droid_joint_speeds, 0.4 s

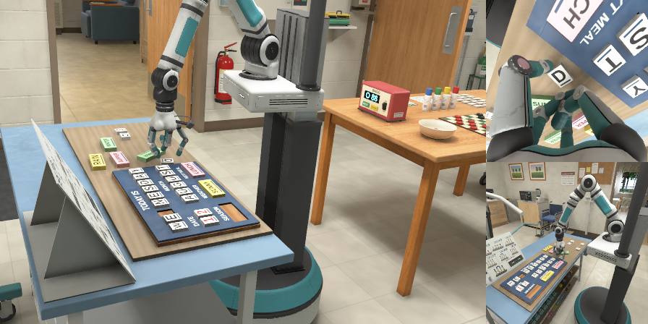R joints -25 32 123 0 25 32, 449 182 61, 0 0 -100, 99 -13 0, 51, tips 0 -47 146, -20 7 93, 16 21 147, -16 21 146, 13 4 122. Torso joints 698. Base. Camera 769 1767 684, -33 -87 -37, -94 33 7

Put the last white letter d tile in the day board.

[0.04, 0.02, 0.02, 0.03, -0.05, -0.06, 0.68, 0.000, 0.000, 0.000, 0.000, 0.000, 0.000, 0.000, 0.000, 0.000, 0.000, 0.000, 0.000, 0.000, 0.000, 0.000, 0.000, 0.000, 0.000, 0.000]
